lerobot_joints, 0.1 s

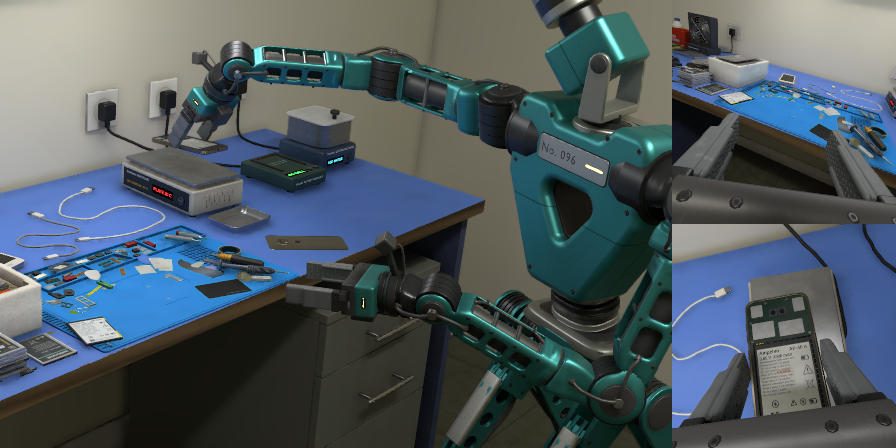R joints 78 86 -76 65 -117 70 52, 399 -755 903, 19 -50 -84, -93 -36 0, 71. L joints 12 -2 -38 103 21 -30 166, 480 -130 865, 67 -74 -9, -74 -67 0, 87. Torso joints 108. Camera 1298 1213 1559, -51 -79 -35, -86 51 10
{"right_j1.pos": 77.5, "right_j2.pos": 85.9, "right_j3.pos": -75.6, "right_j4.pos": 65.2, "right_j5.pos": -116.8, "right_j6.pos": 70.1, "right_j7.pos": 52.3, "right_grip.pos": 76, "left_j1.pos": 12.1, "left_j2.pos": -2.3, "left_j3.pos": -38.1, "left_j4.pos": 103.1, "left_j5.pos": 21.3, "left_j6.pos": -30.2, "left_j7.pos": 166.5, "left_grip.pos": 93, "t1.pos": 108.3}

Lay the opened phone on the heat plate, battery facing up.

{"right_j1.pos": 74.9, "right_j2.pos": 84.6, "right_j3.pos": -76.3, "right_j4.pos": 57.7, "right_j5.pos": -114.4, "right_j6.pos": 64.8, "right_j7.pos": 48.7, "right_grip.pos": 69, "left_j1.pos": 12.1, "left_j2.pos": -2.2, "left_j3.pos": -38.1, "left_j4.pos": 103.1, "left_j5.pos": 21.3, "left_j6.pos": -30.1, "left_j7.pos": 166.5, "left_grip.pos": 93, "t1.pos": 108.4}
